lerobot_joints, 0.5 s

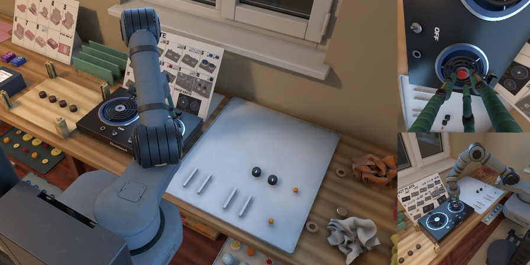R joints -9 -33 48 99 -31 44 76, 541 232 94, 11 -18 -98, 51 86 -10, 39. Torso joints 831. Base. Camera -229 -335 982, 62 35 -70, 50 -87 1
{"j1.pos": -8.8, "j2.pos": -32.8, "j3.pos": 47.5, "j4.pos": 98.8, "j5.pos": -31.0, "j6.pos": 43.8, "j7.pos": 76.2, "grip.pos": 30, "t1.pos": 831.4, "forward.pos": 0.0, "left.pos": 0.0, "turn_left.pos": 0.0}

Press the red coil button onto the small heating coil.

{"j1.pos": -8.8, "j2.pos": -32.6, "j3.pos": 46.8, "j4.pos": 98.8, "j5.pos": -30.9, "j6.pos": 44.7, "j7.pos": 75.6, "grip.pos": 33, "t1.pos": 831.4, "forward.pos": 0.0, "left.pos": 0.1, "turn_left.pos": 0.0}
